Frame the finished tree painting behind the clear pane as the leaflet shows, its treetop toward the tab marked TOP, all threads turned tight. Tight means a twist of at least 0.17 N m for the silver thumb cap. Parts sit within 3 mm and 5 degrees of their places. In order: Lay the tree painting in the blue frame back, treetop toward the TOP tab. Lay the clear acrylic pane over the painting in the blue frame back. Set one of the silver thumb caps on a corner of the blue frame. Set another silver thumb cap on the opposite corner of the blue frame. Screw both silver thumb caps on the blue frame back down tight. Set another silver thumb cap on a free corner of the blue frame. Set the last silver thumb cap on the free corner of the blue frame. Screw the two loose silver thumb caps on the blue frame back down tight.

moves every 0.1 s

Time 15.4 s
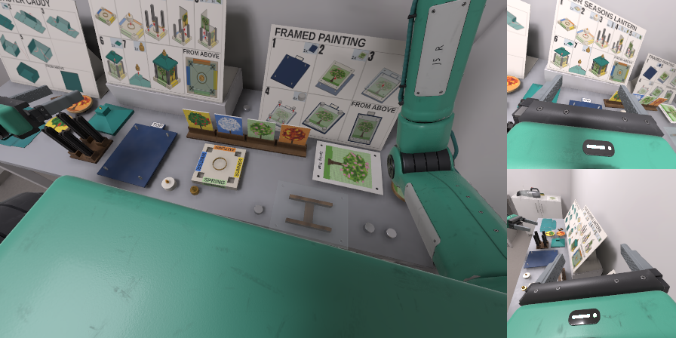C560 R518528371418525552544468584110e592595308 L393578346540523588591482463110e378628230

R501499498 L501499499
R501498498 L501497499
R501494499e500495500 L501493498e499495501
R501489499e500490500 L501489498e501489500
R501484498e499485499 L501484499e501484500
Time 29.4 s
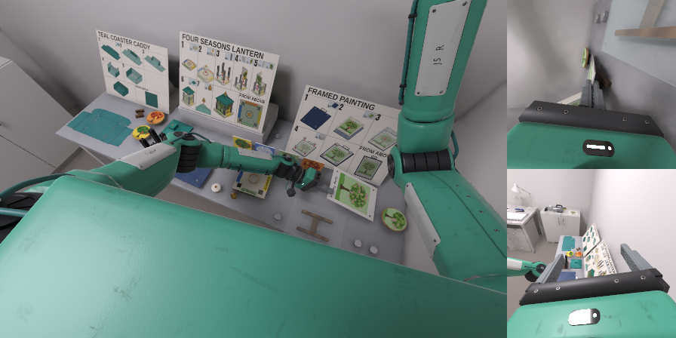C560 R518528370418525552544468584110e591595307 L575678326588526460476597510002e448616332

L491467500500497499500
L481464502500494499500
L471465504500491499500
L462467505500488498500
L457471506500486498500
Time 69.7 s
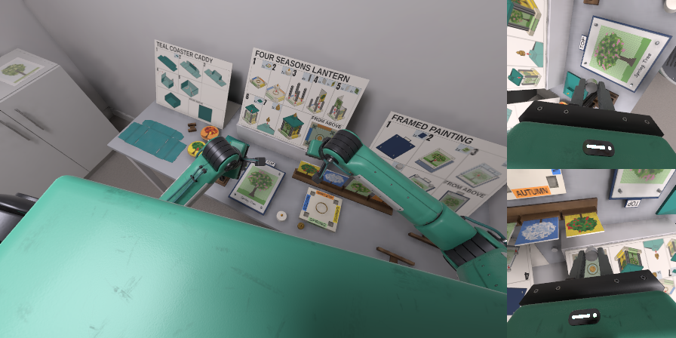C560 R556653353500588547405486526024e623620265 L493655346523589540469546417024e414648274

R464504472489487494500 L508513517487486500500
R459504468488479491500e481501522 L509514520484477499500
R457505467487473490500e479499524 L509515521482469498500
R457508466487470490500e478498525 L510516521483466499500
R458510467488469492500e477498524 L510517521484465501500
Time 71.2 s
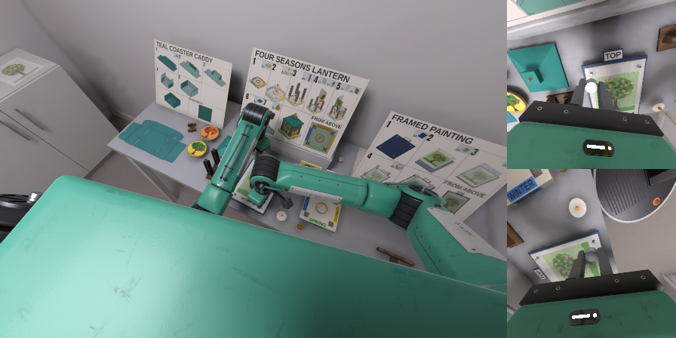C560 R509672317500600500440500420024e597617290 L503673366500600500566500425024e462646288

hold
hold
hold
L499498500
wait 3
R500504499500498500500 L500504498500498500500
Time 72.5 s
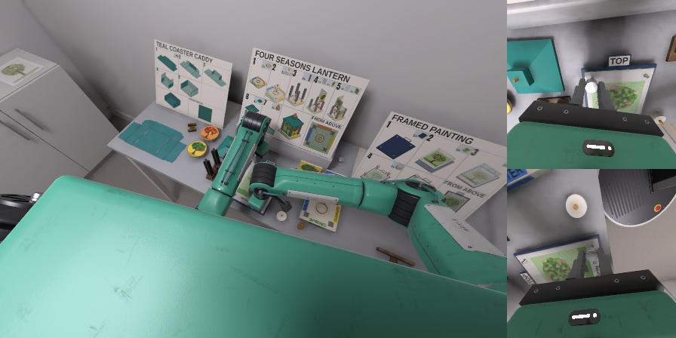C560 R508681316500600500448500415024e596616291 L502682366500600500574500432024e462647284

R500512499 L501510498
R500508499e499496504 L500508499
R500505499e499492507 L499505500
R499503499e499493507 L499503499
hold
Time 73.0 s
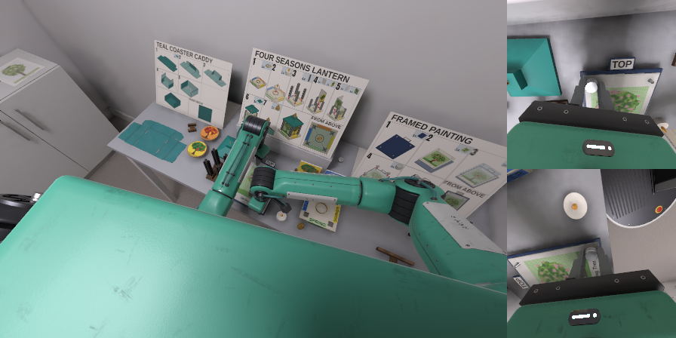C560 R508685317500600500449500414024e596614294 L502686367500600500575500434024e462647284

hold
hold
hold
R499502499500504500500 L500501499500504500500
R499501499500523500500 L500501499500523500500
R499501499500544500500 L500501499500544500500e473500515
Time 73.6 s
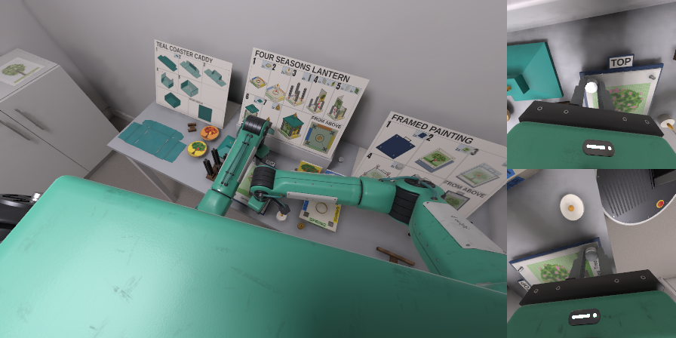C560 R508685317500600500437500423024e596615293 L502686367500600500564500423024e460647285

R499501499500553500500 L499501499500553500500
R499501499500555500500e495525477 L499501499500555500500
R499501499500555500500 L499501500501555500500
R499501500500555500500e492524475 L499501500501555500500e470492522
R499501500500555500500 L499501500500555500500
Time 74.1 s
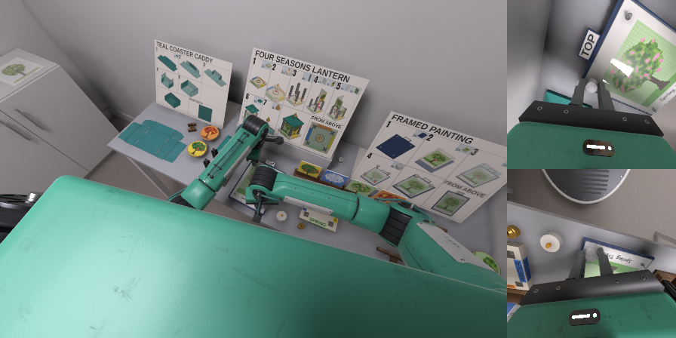C560 R508685317500600500401500514024e593628281 L502686366501600500467500406024e443645296

R499501500501555500500 L499501500500555500500
R499501500501555500500e493513485 L499501500501555500500
R499501500500555501500e498505495 L499501500501555500500
R499501500500555501500e501500500 L500501500500555501500
R499501500500555500500e500500500 L500501500500555501500
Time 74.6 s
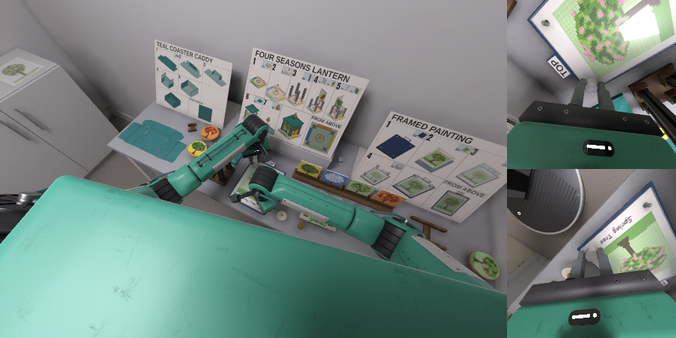C560 R508686317500600500463500593024e591633275 L502686366500600500402500482024e431638307

R500501500500555500500e500499501 L500501500501555500500
R500501500501555500500e500501499 L500501500500555500500
R500501500501554500500e498503496 L500501500500555500500
R500501500501554500500e499502498 L500501500500555500500
R500501500500555500500e500500501 L500501500501555500500
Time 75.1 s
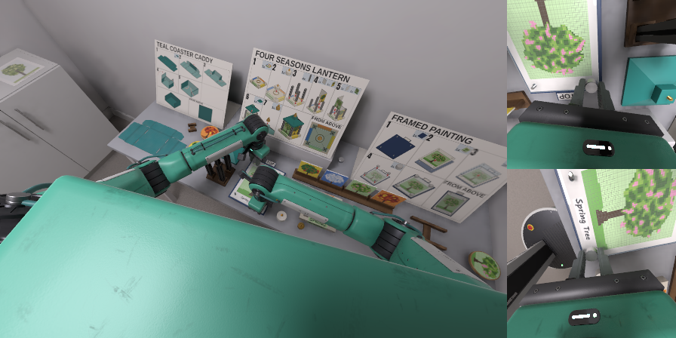C560 R508686317500600500553500585024e590634274 L502686366500600500427500569024e423630318

R500501500500555500500e500500500 L500501500501555500500
R500501500501555500500e500499501 L500501500500555500500
R500501500501555500500e499501499 L500501500500555500500
R500501500500555500500e499501500 L500501500501555500500
R500501500500555500500e499500500 L501501499501555500500
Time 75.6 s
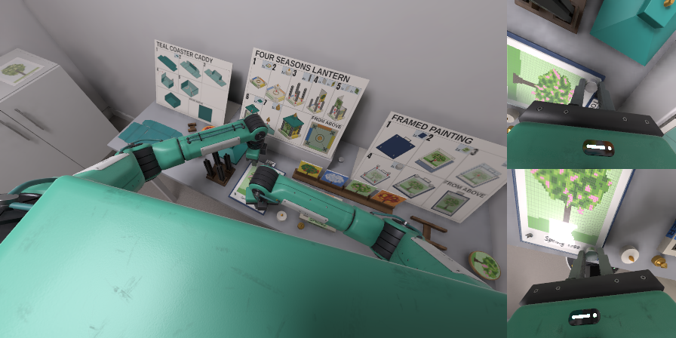C560 R508686317500600500599500485024e590634274 L502686367501600500533500594024e419620326

R500501500500555500500e499500500 L501501499501555501500
R500501500500555500500e500499501 L500501499501555500500
R500501500500555500500e499500501 L500501499500555500500
R500501500500554500500e496505494 L500501499500555500500
R500501500500554500500 L500501499500555500500
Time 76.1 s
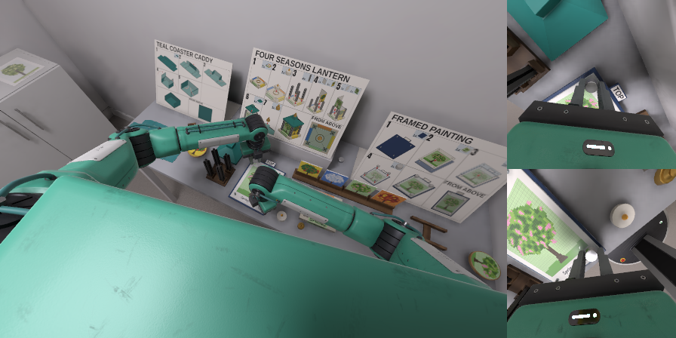C560 R508686316500600500537500407024e590635273 L502686367501600500598499518024e417612333

R500501500500555500500 L500501499500555501500
R500501500500555500500 L500501499500554500500
R500501500500551500511e474522469 L500501499500551500511
R501501500500532500500 L500501499500532500500
R501501499500512500500 L500499499500511500500
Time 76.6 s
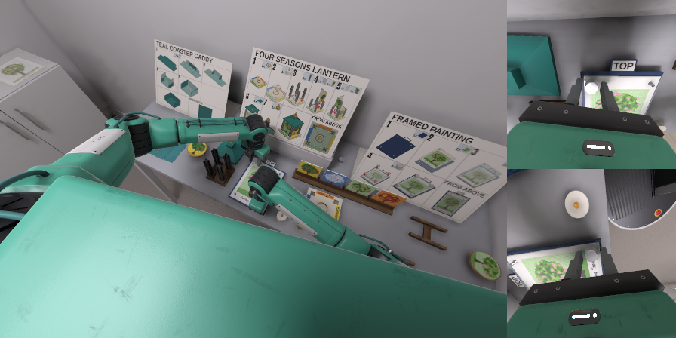C560 R508686316500600500451500413035e580645258 L502687366500600500576500435035e418605337

hold
R500499498500496500500 L501499498501496500500
R500499498500477500500 L500499499501477500500
R500499499500457500500 L500499499500457500500
R500499500500448500500 L500499499500448500500
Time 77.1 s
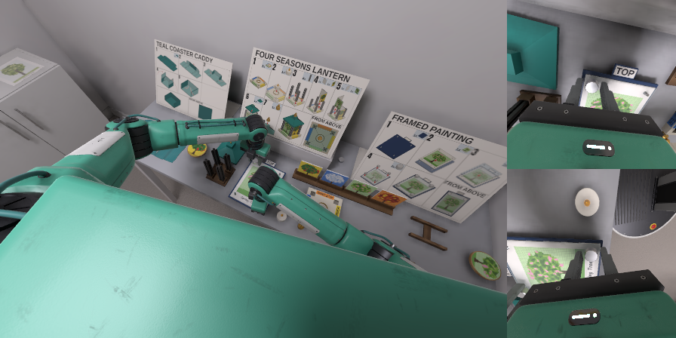C560 R508686316500600500481500402035e583642263 L502686366500600500593500463035e417608335

R500499500500447500500e524473536 L501500499500447500500
R500499499500447500500 L501499499500447500500
R501499499500447500500 L500499499500447500500
R500499498499447501500 L499499499500447500500
R500499498499447501500 L500499499500447500500
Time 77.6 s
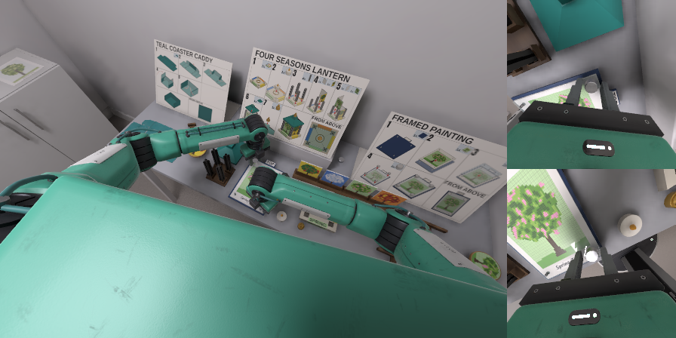C560 R508686316500600500567500426035e593629279 L502686366501600500586500552035e418616329

R501500499500447500500 L501499499500447500500
R501499499500447500500 L500499499500447500500
R501499499500447500500 L500500499500447500500
R500499499500447500500 L500500499500447501500e507513489
R500499499500447500500 L500499499500447501500
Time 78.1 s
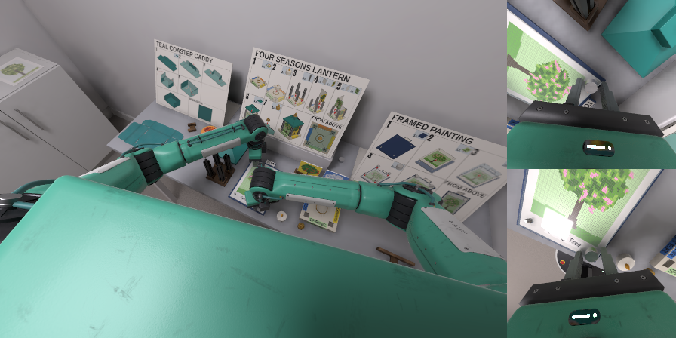C560 R508686316500600500598500519035e596616291 L502686366501600500500500600035e420624322

R500499499499447501500 L501499499500447500500
R500499499499447500500 L500499498500446500500
R500499499500447500500e498482514 L500499499501447500500
R500499498500446500500 L500499499501447500500
R501499498500446500500 L501499499500447500500
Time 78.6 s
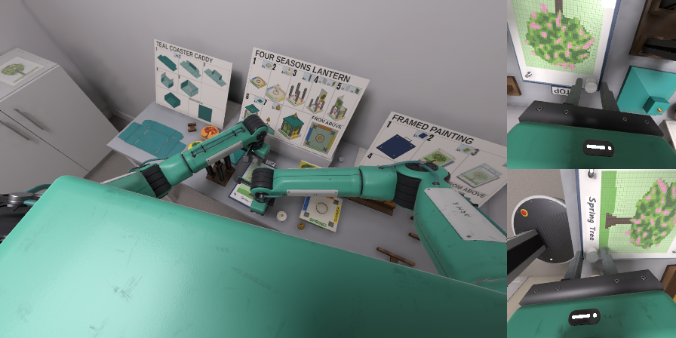C560 R508686316500600500524500597035e595605300 L502686366501600500409500542035e425633313

R500499499500447500500 L501499499500447500500
R500500499499447500500 L500500499500447500500
R500499499499447500500 L500499498500447500500e518512483
R500499499500447500500 L500499499500447500500
R500499499500447500500 L500499499500447501500
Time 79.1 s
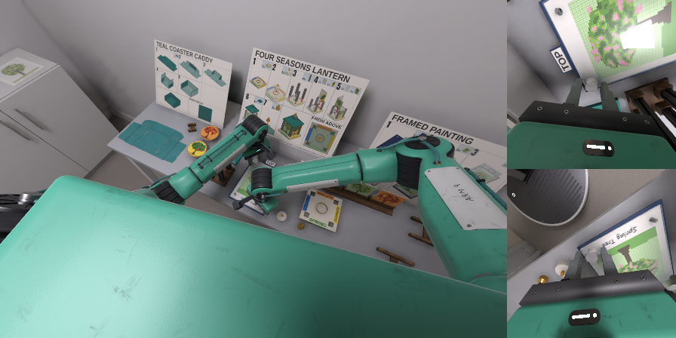C560 R508686316500600501429500570035e591592308 L502686366501600500417501444035e434641303

R501499499499447500500 L500500498500447501500
R501499499499447500500 L501499499501447500500
R501499499500447500500 L501499499501447500500e525508483
R500499499500447500500 L500499499500447500500
R500499499500451500500 L500499499500451500500
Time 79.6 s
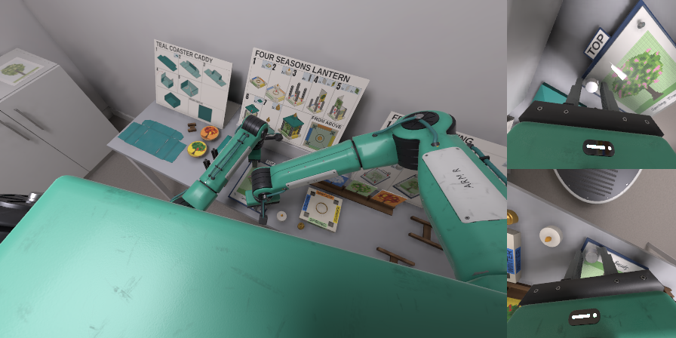C560 R508686316500600500403500476035e586581314 L502686366501600500506500400035e448646291

R500499499500470500500 L500499499500470501500
R500499499500490500500
hold
R500500499500500500465 L500499499501500500465
hold
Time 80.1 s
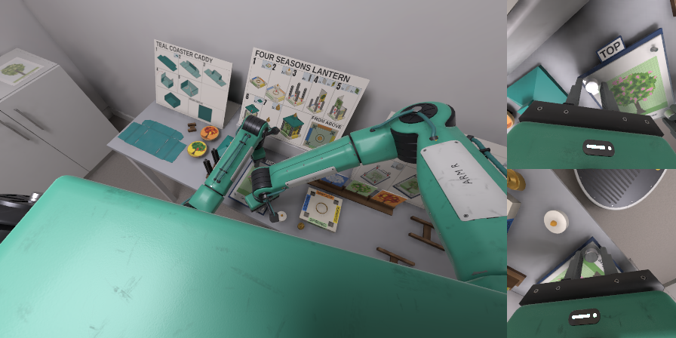C560 R508686316500600500413500450028e584578315 L502686366500600500532500405034e453647288

R500499499
hold
hold
hold
R500499499500523500500 L500499499500523500500e486497512
R500499499500546500500 L500499500500546500500
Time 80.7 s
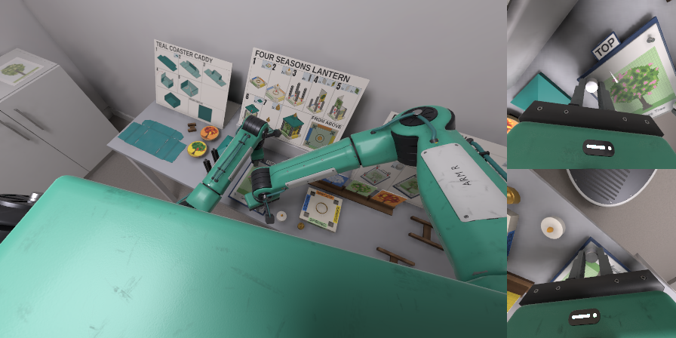C560 R508686316500600500404500473024e585580315 L502686366500600500508500400024e450647290

R500499500500553500500 L500499500500553500500
R500499499500553500500 L500499499500554500500e473490523
R500499499500553500500 L500499499500554500500
R500499500500553500500 L500499499500553500500
R500499500500553500500 L500499499500553500500
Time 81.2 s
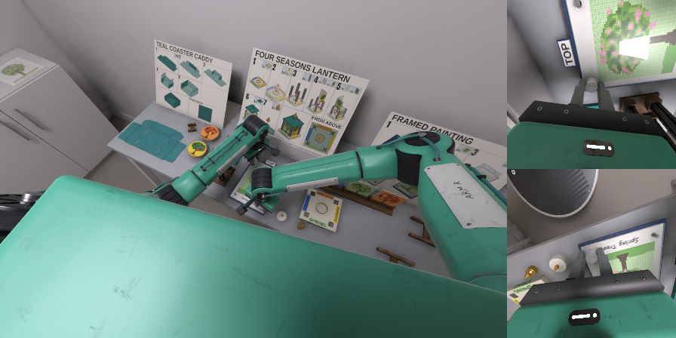C560 R508686316500600500427500568024e591592309 L502686366500600500419500441024e436642301

R500499499500553500500 L500499499500554500500
R500498499500554500500 L500499499500554500500
R500498499500553500500 L500499498500553500500e482483522
R500499499500553500500 L500499498500553500500
R500499499501553500500 L500499499501553500500
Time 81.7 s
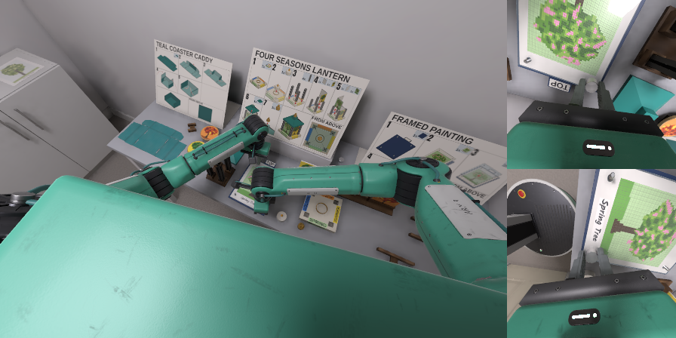C560 R508686316500600500521500598024e595604301 L503687366500600500408500539024e426634312

R500499499501553500500e503519486 L500499499500553500500
R500499499500553500500 L500499499500553500500
R500499499500554500500 L499499499500553500500
R500499499500554500500 L499499499501554500500
R500498498500553500500 L500499500501554500500
